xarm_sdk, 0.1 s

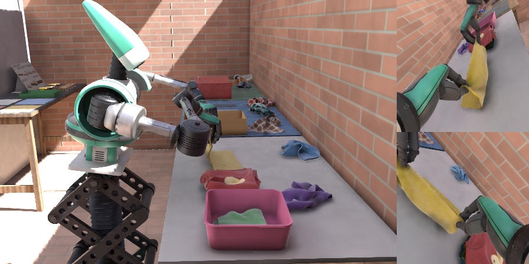R 401 112 139, 9 3 -100, 94 32 9, 0, tips 17 35 125, 22 50 126, 7 49 126, -12 47 121, -28 49 109. L 389 342 134, 15 -24 -96, -52 81 -28, 0, tips 17 -43 124, 23 -54 127, 7 -49 125, -12 -47 122, -28 -49 110. Base. Camera 349 -1437 600, 0 96 -27, 100 0 -2
right.set_servo_cartesian([400.8, 111.5, 139.4, 174.6, 0.0, 108.7])
right.set_gripper_position(0)
right.move_thumb(17.1, 35.4, 125.3)
right.move_index(22.1, 49.9, 125.6)
right.move_middle(7.2, 49.0, 125.9)
right.move_ring(-12.2, 47.0, 121.2)
right.move_little(-27.5, 49.3, 109.3)
left.set_servo_cartesian([389.4, 341.8, 133.8, -163.6, -0.4, -147.2])
left.set_gripper_position(0)
left.move_thumb(17.1, -42.8, 124.3)
left.move_index(22.9, -53.7, 126.7)
left.move_middle(6.6, -49.4, 125.2)
left.move_ring(-12.5, -46.8, 121.8)
left.move_little(-28.0, -48.9, 109.7)
base.move(0.0, 0.0, 0.0)

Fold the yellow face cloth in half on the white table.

right.set_servo_cartesian([404.1, 109.7, 129.3, 175.7, -0.4, 109.9])
right.move_thumb(20.4, 75.9, 104.1)
right.move_index(17.9, 27.3, 114.5)
right.move_middle(4.8, 37.5, 119.2)
right.move_ring(-12.2, 46.9, 121.2)
right.move_little(-27.5, 49.7, 109.3)
left.set_servo_cartesian([388.4, 343.1, 122.4, -163.2, -0.4, -147.4])
left.move_thumb(20.0, -79.1, 103.4)
left.move_index(18.3, -27.1, 114.1)
left.move_middle(5.2, -39.1, 119.6)
left.move_ring(-12.4, -47.3, 121.7)
left.move_little(-28.0, -48.8, 109.7)
